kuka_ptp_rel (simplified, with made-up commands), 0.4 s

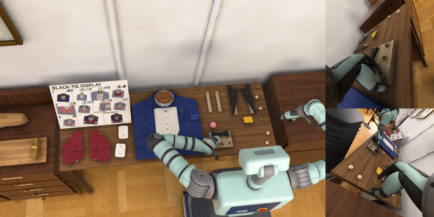R joints 22 80 -13 107 138 -89 -30, 399 -337 1002, 0 0 -100, 20 98 0, 17, tips 13 19 104, 13 60 105, 5 36 62. L joints 68 53 -92 133 42 -67 87, 336 59 876, 0 0 -100, -70 71 0, 12, tips 14 -22 90, 15 -56 92, 5 -37 62. Torso joints 281. Base. Camera -232 482 2761, 40 -7 -91, -10 -99 3

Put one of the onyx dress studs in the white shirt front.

R: GRIP(16.9)
L: GRIP(3.1)
L: SET_thumb({thumb_x 0.0, thumb_y -5.2, thumb_z -0.1})
L: SET_index({index_x 1.0, index_y 8.3, index_z -0.3})
